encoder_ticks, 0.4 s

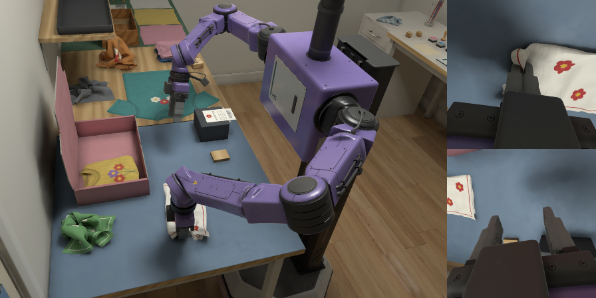R joints 79 81 96 133 -71 -79 74, 411 -221 138, 20 29 -94, 4 -96 -29, 61. L joints 94 45 62 103 -71 -73 70, 475 176 14, -1 -6 -100, -14 -99 6, 5. Torso joints 729. Base. Camera 632 825 896, -28 -71 -64, -95 31 7
2943,2970,3136,3566,1235,1153,2887,61,3116,2555,2754,3224,1245,1214,2848,5,729,0,0,2048

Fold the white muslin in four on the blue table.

2943,2970,3136,3565,1235,1153,2886,61,3121,2552,2753,3227,1251,1211,2852,6,729,0,0,2048
